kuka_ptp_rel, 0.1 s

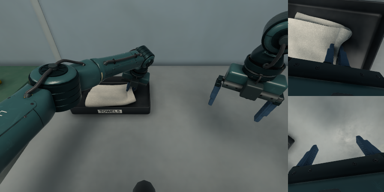R joints 118 61 -106 119 -78 89 -94, 399 -254 969, 8 -1 -100, -50 -87 -3, 110. L joints 87 -5 -100 37 72 -82 -138, 651 66 845, 28 31 -91, 0 -95 -32, 12. Torso joints 316. Base. Head 0 40. Camera 114 0 1254, 77 0 -64, 0 -100 0

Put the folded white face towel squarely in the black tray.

L: PTP_REL {A1 -0.46, A2 -1.60, A3 -0.32, A4 -1.93, A5 -0.55, A6 0.06, A7 0.13}
L: GRIP(9.4)
